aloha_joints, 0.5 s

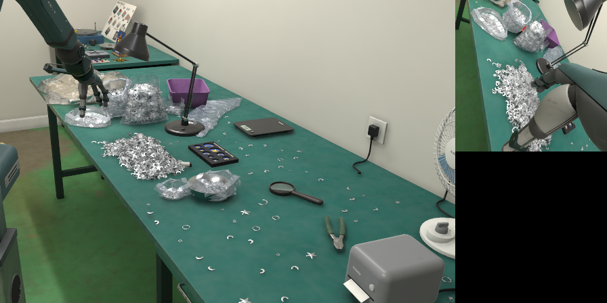R joints 24 25 115 2 0, 568 -212 226, 2 -1 -100, 91 -41 2, 96, tips 15 -12 123, 21 106 124, 4 106 125. Torso joints 654. Base. Camera -949 -433 715, 91 -13 -39, -12 -99 5
[0.424, 0.436, 2.009, 0.032, -0.002, 1.00, 0.015, -0.012, 0.123, 0.021, 0.106, 0.124, 0.004, 0.106, 0.125, 0.654, 0.000, 0.000, 0.000]

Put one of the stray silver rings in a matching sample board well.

[0.427, 0.436, 2.009, 0.032, -0.005, 1.00, 0.015, -0.012, 0.123, 0.021, 0.106, 0.124, 0.004, 0.106, 0.125, 0.654, 0.145, -0.019, -0.271]
